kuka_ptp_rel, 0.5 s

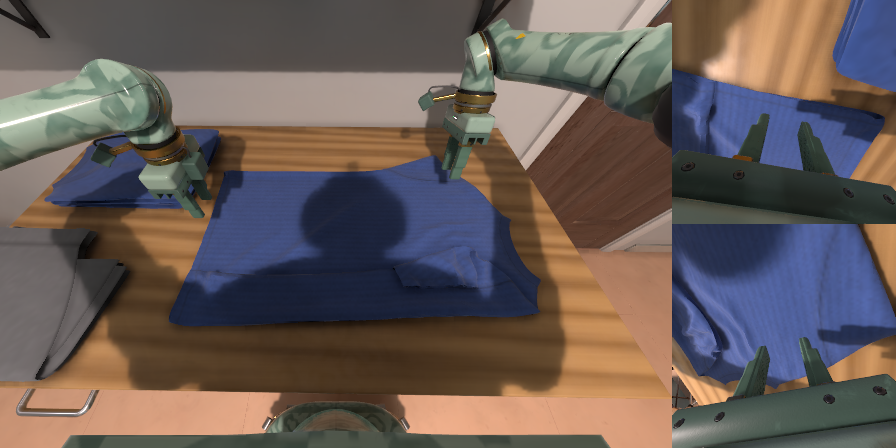R joints 116 23 -121 52 -94 110 -103, 623 -256 843, -28 1 -96, 96 -1 -28, 38. L joints 102 54 -88 105 123 -110 -4, 526 270 838, -1 0 -100, 100 0 -1, 37. Torso joints 187. Base. Head 0 54. Camera 210 0 1208, 58 0 -81, 0 -100 0

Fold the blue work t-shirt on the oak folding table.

R: PTP_REL {A1 -4.93, A2 2.21, A3 8.29, A4 -7.38, A5 4.43, A6 -11.17, A7 10.16}
L: PTP_REL {A1 -1.81, A2 -9.21, A3 1.64, A4 -17.51, A5 -1.76, A6 0.07, A7 -8.43}
